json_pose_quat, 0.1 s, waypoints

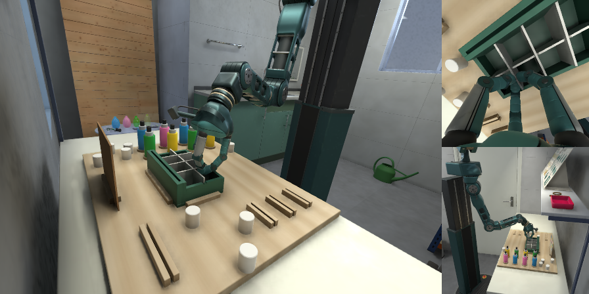R 441 288 929, 17 4 -98, -63 -76 -14, 0, tips 0 -5 150, 9 5 152, -5 3 151. Base. Camera 536 728 1158, -27 -89 -35, -96 27 8
{"arm": {"position": [0.441, 0.288, 0.929], "rotation": [0.048, -0.935, 0.343, -0.073], "gripper": 0.000, "thumb": [0.000, -0.005, 0.150], "index": [0.009, 0.005, 0.152], "middle": [-0.005, 0.003, 0.151]}, "base": [0.000, 0.000, 0.000]}

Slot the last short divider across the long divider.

{"arm": {"position": [0.441, 0.287, 0.923], "rotation": [0.045, -0.936, 0.343, -0.070], "gripper": 0.054, "thumb": [0.000, 0.028, 0.122], "index": [-0.034, -0.020, 0.103], "middle": [0.035, -0.020, 0.104]}}
